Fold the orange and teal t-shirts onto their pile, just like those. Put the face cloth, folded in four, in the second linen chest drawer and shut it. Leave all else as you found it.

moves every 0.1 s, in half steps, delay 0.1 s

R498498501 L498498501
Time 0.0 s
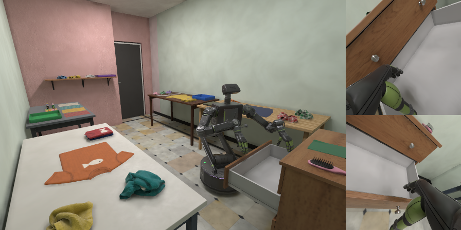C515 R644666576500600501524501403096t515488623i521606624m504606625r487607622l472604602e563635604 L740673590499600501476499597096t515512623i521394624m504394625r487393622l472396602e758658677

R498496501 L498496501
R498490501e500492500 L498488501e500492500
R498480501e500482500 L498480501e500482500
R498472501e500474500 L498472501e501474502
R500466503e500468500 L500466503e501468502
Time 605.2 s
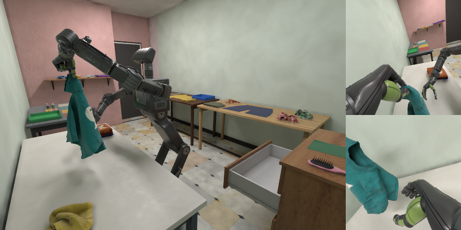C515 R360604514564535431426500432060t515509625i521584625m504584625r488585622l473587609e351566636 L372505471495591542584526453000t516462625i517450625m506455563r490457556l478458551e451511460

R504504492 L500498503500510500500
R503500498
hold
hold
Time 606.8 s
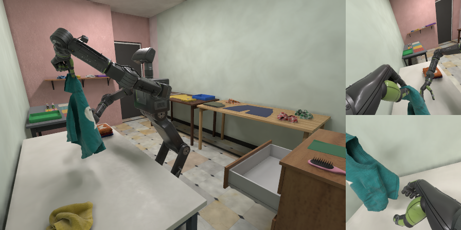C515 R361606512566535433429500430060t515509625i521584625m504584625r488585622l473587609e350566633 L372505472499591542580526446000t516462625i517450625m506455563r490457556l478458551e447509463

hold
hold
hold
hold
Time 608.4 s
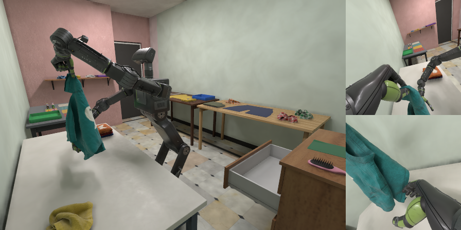C515 R366611490589524462461500408070t515504625i521589625m504589625r488590622l472592608e351572601 L372505472499591542580526446000t516462625i517450625m506455563r490457556l478458551e447509463

R509508459498480497500
R508506467499484496500
R508506474499486496500
R507504485499490498500
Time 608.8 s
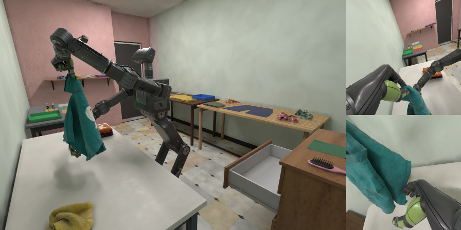C515 R368613482595521475474500403070t515504625i521589625m504589625r488590622l472592608e360573580 L372505471499591542580526446000t516462625i517450625m506455563r490457556l478458551e447509463

hold
hold
hold
hold
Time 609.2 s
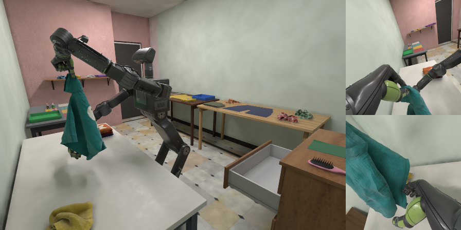C515 R369614480595520478478500403070t515504625i521589625m504589625r488590622l472592608e367573570 L372505471499591542580526446000t516462625i517450625m506455563r490457556l478458551e447509463

R502496503
hold
hold
hold
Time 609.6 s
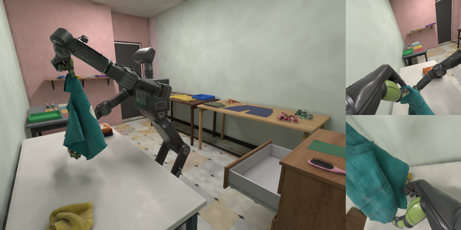C515 R369614480595520478477500403070t515504625i521589625m504589625r488590622l472592608e367573569 L372505471499591542580526446000t516462625i517450625m506455563r490457556l478458551e447509463

hold
hold
hold
hold
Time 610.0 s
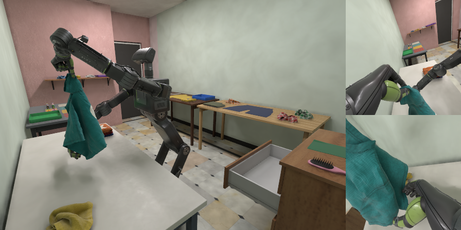C515 R369614480595520478477500403070t515504625i521589625m504589625r488590622l472592608e367573569 L372505471499591542580526446000t516462625i517450625m506455563r490457556l478458551e447509463

hold
hold
hold
hold
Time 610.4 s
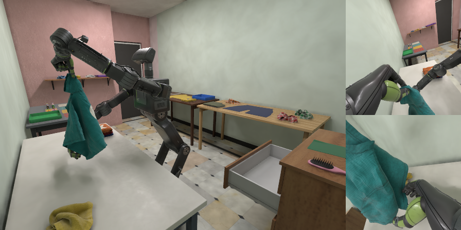C515 R369614480595520478477500403070t515504625i521589625m504589625r488590622l472592608e367573569 L372505471499591542580526446000t516462625i517450625m506455563r490457556l478458551e447509463

hold
hold
hold
hold
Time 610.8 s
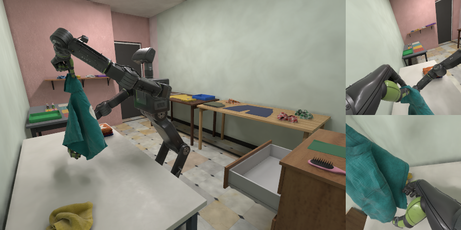C515 R369614480595520478477500403070t515504625i521589625m504589625r488590622l472592608e367573569 L372505471499591542580526446000t516462625i517450625m506455563r490457556l478458551e447509463

hold
hold
hold
hold
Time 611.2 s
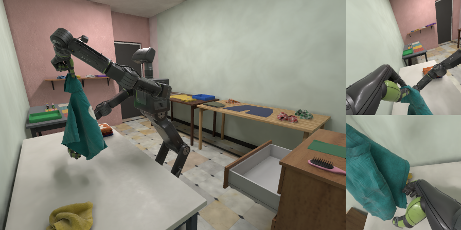C515 R369614480595520478477500403070t515504625i521589625m504589625r488590622l472592608e367573569 L372505471499591542580526446000t516462625i517450625m506455563r490457556l478458551e447509463

hold
hold
hold
hold
hold
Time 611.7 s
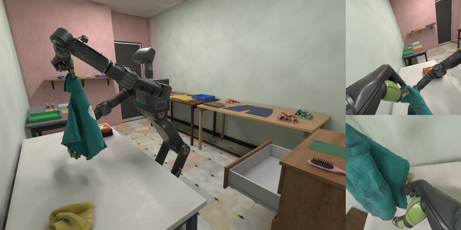C515 R369614480595520478477500403070t515504625i521589625m504589625r488590622l472592608e367573569 L372505471499591542580526446000t516462625i517450625m506455563r490457556l478458551e447509463

hold
hold
hold
hold
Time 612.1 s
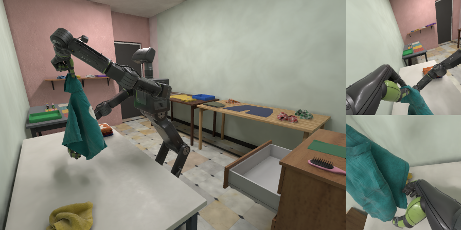C515 R369614480595520478477500403070t515504625i521589625m504589625r488590622l472592608e367573569 L372505471499591542580526446000t516462625i517450625m506455563r490457556l478458551e447509463

hold
hold
hold
hold
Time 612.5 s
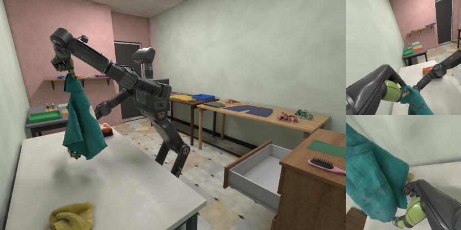C515 R369614480595520478477500403070t515504625i521589625m504589625r488590622l472592608e367573569 L372505471499591542580526446000t516462625i517450625m506455563r490457556l478458551e447509463

hold
hold
hold
hold
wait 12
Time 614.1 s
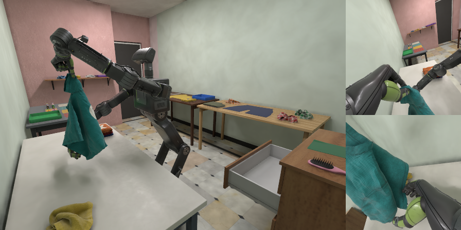C515 R369614480595520478477500403070t515504625i521589625m504589625r488590622l472592608e367573569 L372505471499591542580526446000t516462625i517450625m506455563r490457556l478458551e447509463

hold
hold
hold
hold
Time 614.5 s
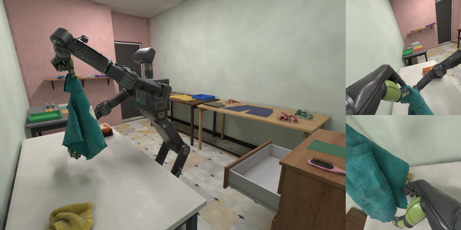C515 R369614480595520478477500403070t515504625i521589625m504589625r488590622l472592608e367573569 L372505471499591542580526446000t516462625i517450625m506455563r490457556l478458551e447509463

hold
hold
hold
hold
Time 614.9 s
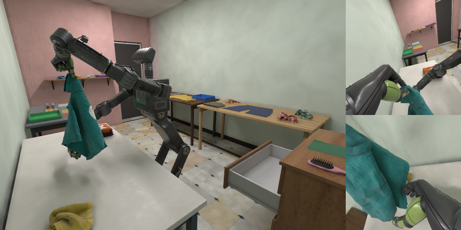C515 R369614480595520478477500403070t515504625i521589625m504589625r488590622l472592608e367573569 L372505471499591542580526446000t516462625i517450625m506455563r490457556l478458551e447509463

hold
hold
R510496510
R518498514
R525500517
